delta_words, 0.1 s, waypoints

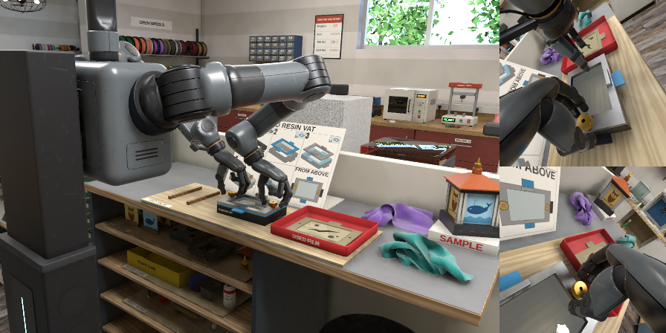R 81 405 1201, -1 100 -2, 98 1 -22, 38, tips 17 20 124, 26 74 125, 6 74 124, -13 41 66. L -50 406 1294, -1 100 0, -96 -1 28, 37, tips 16 -20 123, 26 -74 124, 6 -74 124, -13 -40 67. Base. Camera 473, 1 24 97, 100 -2 0

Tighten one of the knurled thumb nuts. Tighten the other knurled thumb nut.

R left 1 cw 1 close 18t500511500i499489500m500490501r500500499 L right 1 near 1 cw 1 close 17t500490500i499510500m500510500r500500499 B500500500
